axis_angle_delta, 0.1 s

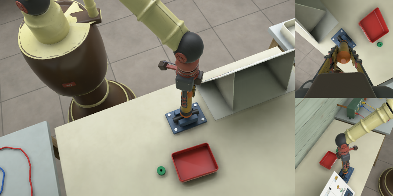R 491 504 179, 0 1 -100, 87 -49 0, 38. Camera 932 381 995, -50 -2 -87, 16 98 -11

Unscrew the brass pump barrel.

position: -0.1 0.0 0.0; rotation: -0.02 -0.01 1.00 25.4; gripper: 2.9
